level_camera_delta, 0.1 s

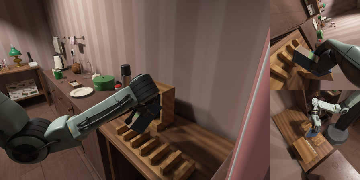R 13 357 566, 37 83 41, -62 -11 78, 25, tips 21 34 149, 28 78 150, 5 78 150, -16 76 145. Camera 525, -2 40 91, 100 6 0

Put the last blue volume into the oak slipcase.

R492493508514499478485t501538485i499479492m501488495r500495499
